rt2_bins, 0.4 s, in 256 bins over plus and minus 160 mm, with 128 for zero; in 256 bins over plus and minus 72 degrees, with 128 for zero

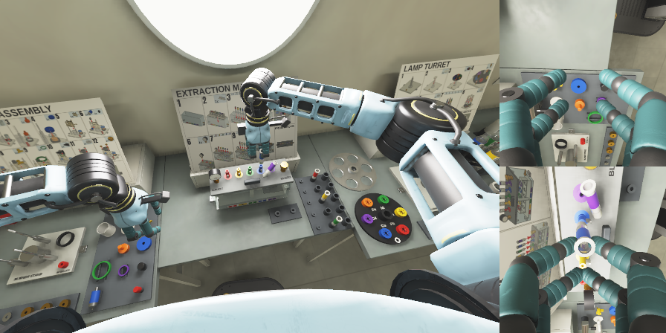R 502 -60 248, -2 -1 -100, -99 -10 2, 8, tips 19 -10 130, 19 13 131, -19 5 128, -19 -5 128. L 317 244 220, 0 0 -100, -99 -12 0, 32, tips 19 24 131, 19 -24 131, -19 -24 131, -19 23 131. Base. Head -5 55. Camera 125 -5 718, 57 -5 -82, -9 -100 0

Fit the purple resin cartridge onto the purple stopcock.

0 128 128 123 128 129 128 255 128 128 128 128 128 128 128 128 128 128 128 128 128 128 128 128 128 128 183 128 128 128 128 128 128 128 128 128 128 128 128 128 128 128 128 128
